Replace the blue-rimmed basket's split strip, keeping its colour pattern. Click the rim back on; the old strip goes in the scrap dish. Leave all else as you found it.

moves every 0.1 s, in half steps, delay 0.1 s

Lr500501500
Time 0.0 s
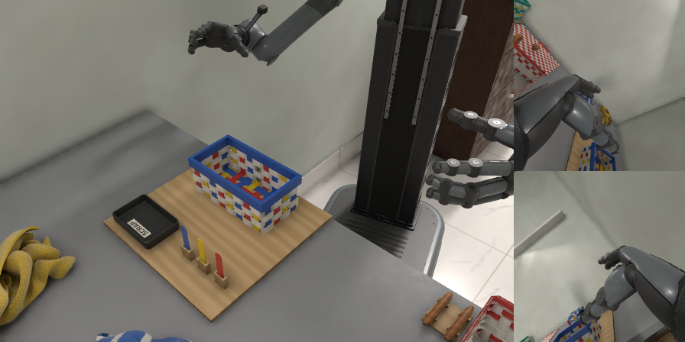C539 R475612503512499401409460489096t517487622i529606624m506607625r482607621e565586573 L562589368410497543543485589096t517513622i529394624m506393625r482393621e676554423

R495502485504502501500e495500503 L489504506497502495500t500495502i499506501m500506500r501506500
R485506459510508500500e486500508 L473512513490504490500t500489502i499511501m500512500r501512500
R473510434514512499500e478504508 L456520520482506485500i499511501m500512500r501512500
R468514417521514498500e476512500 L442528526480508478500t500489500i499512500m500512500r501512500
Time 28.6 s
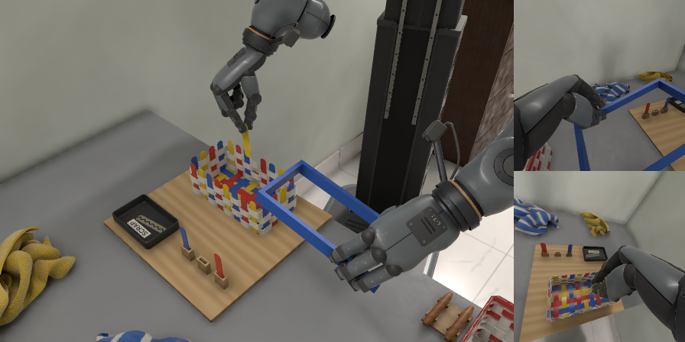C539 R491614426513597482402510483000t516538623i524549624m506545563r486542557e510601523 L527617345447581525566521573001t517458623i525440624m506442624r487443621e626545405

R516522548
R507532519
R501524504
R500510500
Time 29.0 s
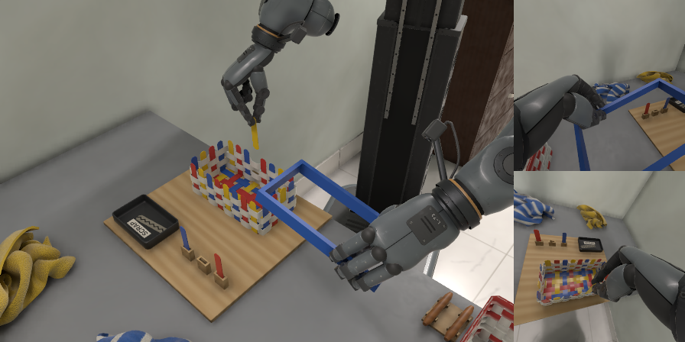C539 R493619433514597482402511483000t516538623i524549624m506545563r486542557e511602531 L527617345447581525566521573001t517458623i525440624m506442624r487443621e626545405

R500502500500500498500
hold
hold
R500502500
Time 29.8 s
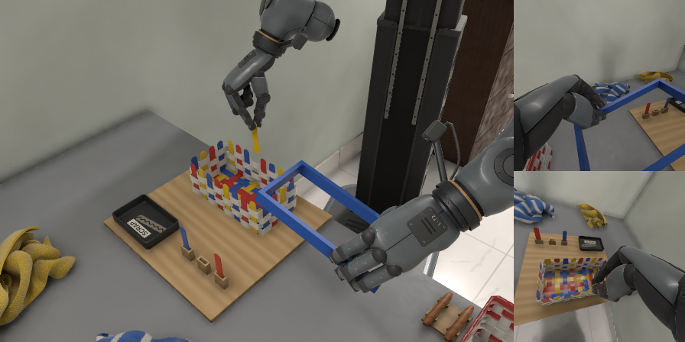C539 R493621433513598482402510483000t516538623i524549624m506545563r486542557e511602531 L527617345447581525566521573001t517458623i525440624m506442624r487443621e626545405

R500508500497500504500
R500508500
R502508498500500502500
R502508498500500502500
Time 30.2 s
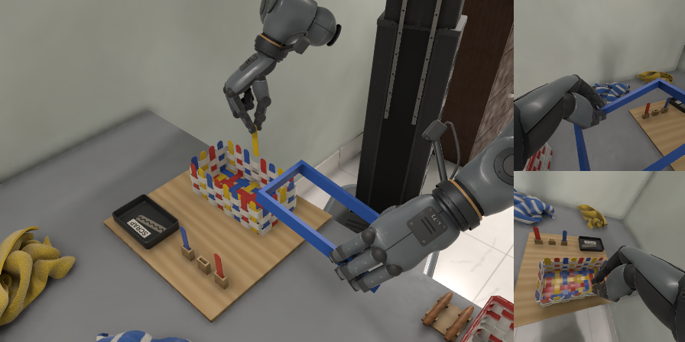C539 R493622433511598481402508483000t516538623i524549624m506545563r486542557e512602532 L527617345447581525566521573001t517458623i525440624m506442624r487443621e626545405

R500508500
R500510502
R500510502t503510497
R500508500
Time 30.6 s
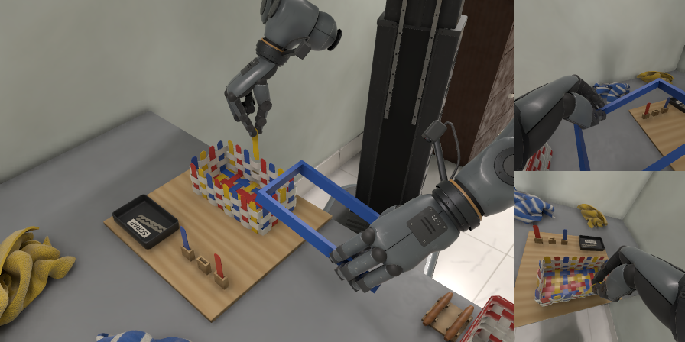C539 R493625433510598481402507483000t516538623i524549624m506545563r486542557e512602533 L527617345447581525566521573001t517458623i525440624m506442624r487443621e626545405

R500510500
R498510498
R496508497
R495508495
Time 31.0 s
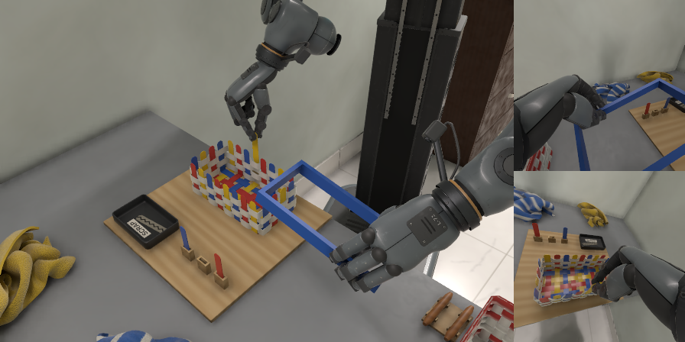C539 R493627432510598481402507483000t516538623i524549624m506545563r486542557e512602533 L527617345447581525566521573001t517458623i525440624m506442624r487443621e626545405

R496510497
R500510500
R502510500
R500510500
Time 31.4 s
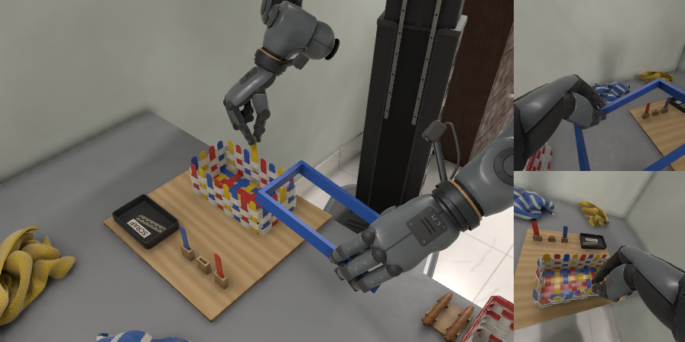C539 R493629432510598481402507483000t516538623i524549624m506545563r486542557e512602534 L527617345447581525566521573001t517458623i525440624m506442624r487443621e626545405

R500510502
R502512502
R502512500
R502510500
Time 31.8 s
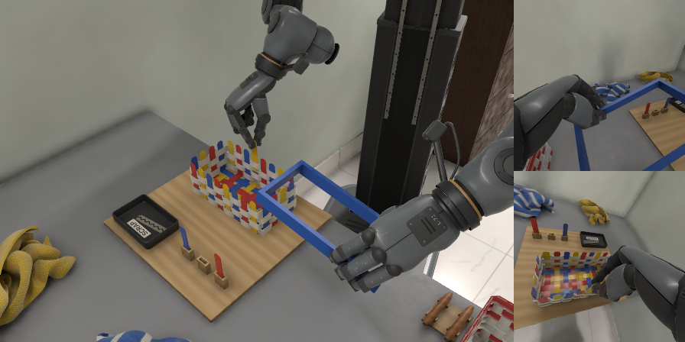C539 R493631432510598481402507483000t516538623i524549624m506545563r486542557e513602534 L527617345447581525566521573001t517458623i525440624m506442624r487443621e626545405

R502510502498500502500
R502512502
R502512502498502502500
R502510502497502504500
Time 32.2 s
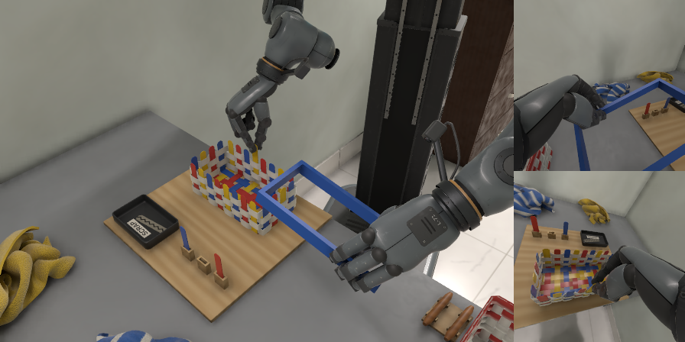C539 R493634432509597479402506483000t516538623i524549624m506545563r486542557e513602536 L527617345447581525566521573001t517458623i525440624m506442624r487443621e626545405

R502510502e494498509
R500510500498498502500
R498510498500496498500
R498510498503494496500
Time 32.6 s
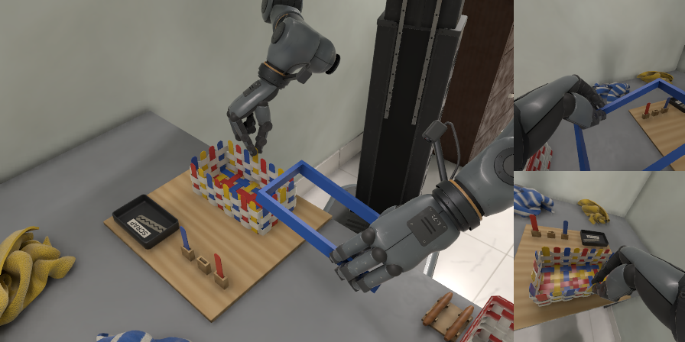C539 R493636432509597479402505482000t516538623i524549624m506545563r486542557e513602537 L527617345447581525566521573001t517458623i525440624m506442624r487443621e626545405

R498510498505494497500
R496510497505494495500
R496510497505494495500
R498510498502496498500
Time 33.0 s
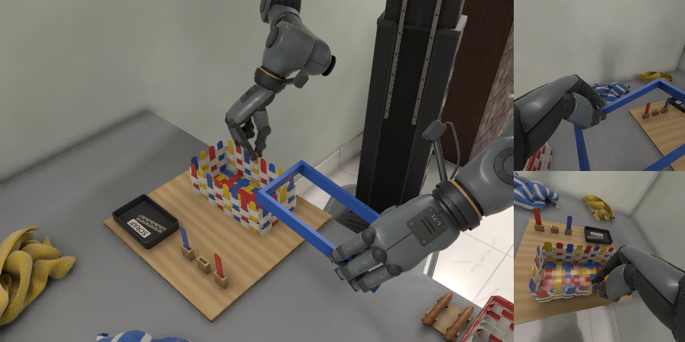C539 R493639432513598483403509478000t516538623i524549624m506545563r486542557e511601536 L527617345447581525566521573001t517458623i525440624m506442624r487443621e626545405

R500508500
R500506500500498500500
hold
hold
